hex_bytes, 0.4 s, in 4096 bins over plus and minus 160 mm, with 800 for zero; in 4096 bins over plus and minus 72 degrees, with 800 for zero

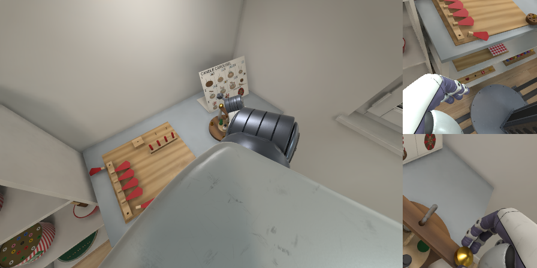R 211 591 511, 0 100 0, 76 0 65, 24, tips 15 29 125, 23 69 125, 6 67 125, -10 40 66, -21 39 60. L -262 515 -301, 68 74 1, 41 -37 -83, 96, tips 15 12 123, 21 -106 124, 4 -106 125, -13 -107 122, -28 -104 102. Base. Head -58 55. Camera 1521, 0 82 58, 100 0 0

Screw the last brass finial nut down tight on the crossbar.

8038048028017FF81DF2581C8FF7977F47757DB7F37547C58017FF7C88088077CC800800800800800800000800800800800800800800800800800800800800800800800800800800800
